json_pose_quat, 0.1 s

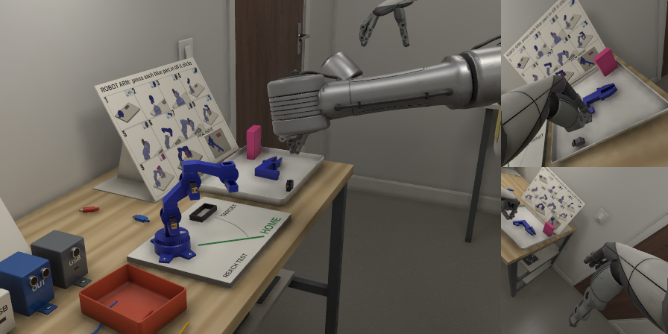R 499 -363 301, 0 0 -100, 96 29 0, 104, tips 9 -10 133, 25 112 135, 6 113 135, -11 113 131. L 587 75 87, 0 0 -100, -99 -14 0, 0, tips 18 -45 133, 20 -55 135, 7 -47 71, -11 -46 63. Camera 52 1268 545, 45 -81 -36, -88 -48 0
{"right": {"position": [0.499, -0.363, 0.301], "rotation": [0.001, 0.596, 0.803, 0.003], "gripper": 0.104, "thumb": [0.009, -0.010, 0.133], "index": [0.025, 0.112, 0.135], "middle": [0.006, 0.113, 0.135], "ring": [-0.011, 0.113, 0.131]}, "left": {"position": [0.587, 0.075, 0.087], "rotation": [0.000, -0.756, 0.655, -0.001], "gripper": 0.000, "thumb": [0.018, -0.045, 0.133], "index": [0.020, -0.055, 0.135], "middle": [0.007, -0.047, 0.071], "ring": [-0.011, -0.046, 0.063]}}

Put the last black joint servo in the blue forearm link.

{"right": {"position": [0.498, -0.361, 0.301], "rotation": [0.001, 0.596, 0.803, 0.002], "middle": [0.007, 0.113, 0.135]}, "left": {"position": [0.573, 0.122, 0.080], "rotation": [0.000, -0.756, 0.655, 0.000], "gripper": 0.007, "thumb": [0.016, -0.033, 0.134], "index": [0.017, -0.069, 0.135], "middle": [0.007, -0.047, 0.080], "ring": [-0.011, -0.044, 0.071]}}
